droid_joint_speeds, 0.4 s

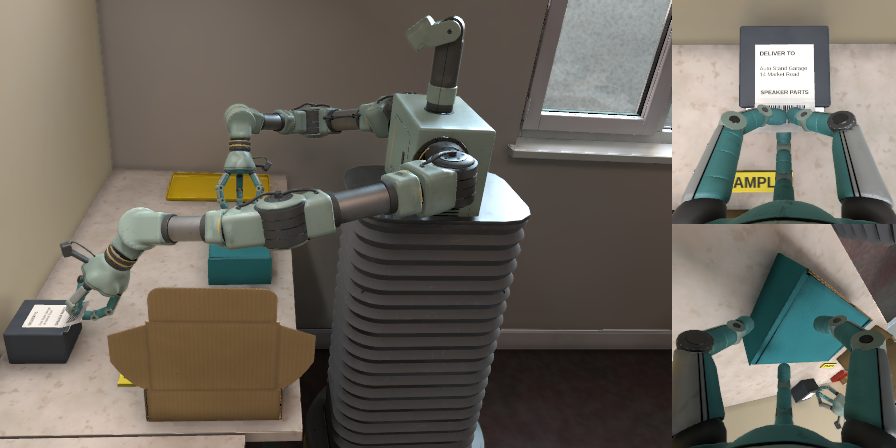R joints 58 51 -55 101 -118 101 100, 480 -216 885, -2 47 -88, -3 88 47, 76, tips 0 -46 147, 40 23 147, -40 23 146. L joints 84 23 -100 44 -115 52 -45, 789 258 869, 58 -1 -82, 39 -87 29, 5, tips 0 12 142, 7 -1 139, -11 -6 142. Torso joints 340. Base. Camera 441 1312 1627, -14 -88 -46, -99 11 8

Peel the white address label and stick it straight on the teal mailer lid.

[0.00, 0.00, 0.00, 0.00, 0.00, 0.00, 0.00, 0.46, 0.000, 0.000, 0.000, 0.000, 0.000, 0.000, 0.000, 0.000, 0.000, 0.00, -0.01, 0.01, -0.02, 0.01, 0.00, -0.02, 1.00, 0.000, -0.006, -0.002, -0.006, 0.002, -0.001, 0.007, 0.003, -0.002, 0.000, 0.000, 0.000, 0.000]
